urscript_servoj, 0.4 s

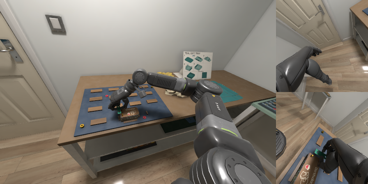R joints 98 66 -84 111 108 -61 -29, 460 -211 71, 0 1 -100, 35 94 1, 5, tips 17 33 106, 18 62 107, 6 44 65, -10 42 58, -22 41 52. L joints 134 85 -79 105 92 -98 20, 405 450 289, 0 0 -100, -100 0 0, 96, tips 15 12 123, 21 -106 124, 4 -106 125, -13 -107 122, -28 -104 102. Torso joints 177. Base. Head -38 30. Camera 152 -55 470, 59 -53 -61, -60 -79 11
servoj([1.7053, 1.1545, -1.4655, 1.9389, 1.8818, -1.0559, -0.5027]) # right
rq_move(241) # right
set_thumb([0.017, 0.033, 0.106]) # right
set_index([0.018, 0.062, 0.107]) # right
set_middle([0.006, 0.044, 0.065]) # right
set_ring([-0.010, 0.042, 0.058]) # right
set_little([-0.022, 0.041, 0.052]) # right
servoj([2.3408, 1.4877, -1.3765, 1.8352, 1.6065, -1.7139, 0.3511]) # left
rq_move(0) # left
set_thumb([0.015, 0.012, 0.123]) # left
set_index([0.021, -0.106, 0.124]) # left
set_middle([0.004, -0.106, 0.125]) # left
set_ring([-0.013, -0.107, 0.122]) # left
set_little([-0.028, -0.104, 0.102]) # left
set_torso([0.177])
set_base([0.000, 0.000, 0.0000])
set_head([-0.6577, 0.5274])

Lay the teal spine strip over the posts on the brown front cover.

servoj([1.6988, 1.1959, -1.4652, 1.9648, 1.8916, -1.0647, -0.4811]) # right
rq_move(255) # right
set_thumb([0.017, 0.036, 0.104]) # right
set_index([0.018, 0.060, 0.106]) # right
set_ring([-0.011, 0.042, 0.057]) # right
set_little([-0.021, 0.040, 0.053]) # right
